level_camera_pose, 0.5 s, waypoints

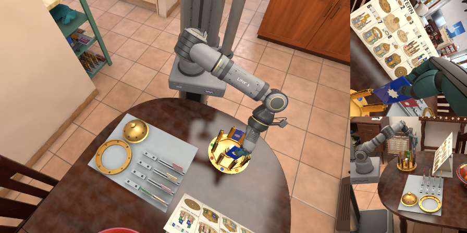R 222 670 234, -19 98 2, -44 -7 -89, 0, tips 13 33 105, 17 45 106, 3 45 106. Base. Camera 918, -2 87 49, 100 2 0
R555667308481598502456493411000t500500500i500500500m500500500 B500500500

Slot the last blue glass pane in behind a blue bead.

R555669308480598502459494409000t501509497i500494498m500496498
